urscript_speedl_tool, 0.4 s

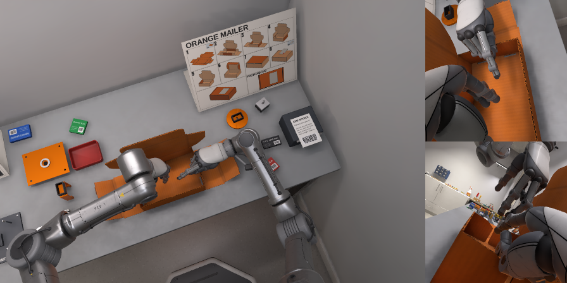R -65 1279 308, -53 80 -29, -79 -59 -18, 0, tips 27 86 101, 31 119 131, 6 44 69, -11 41 63. L -198 1178 239, -33 89 -33, -63 -46 -62, 90, tips 10 2 135, 25 -103 138, 7 -106 135, -11 -44 71. Base. Camera 2099, 0 95 32, 100 0 0

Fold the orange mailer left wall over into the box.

speedl(in_tool([0.000, 0.000, 0.000, 0.00, 0.00, 0.00]), a=5) # right
rq_move(255) # right
set_thumb([0.000, -0.001, 0.003]) # right
set_index([0.000, 0.000, 0.000]) # right
set_middle([0.000, 0.000, 0.000]) # right
set_ring([0.000, 0.000, 0.000]) # right
speedl(in_tool([-0.051, 0.038, -0.004, 0.39, -0.21, 0.52]), a=5) # left
rq_move(11) # left
set_thumb([-0.004, 0.024, -0.002]) # left
set_index([0.000, -0.023, -0.003]) # left
set_middle([0.000, 0.014, 0.000]) # left
set_ring([0.000, 0.000, 0.000]) # left
set_base([0.000, 0.000, 0.000])
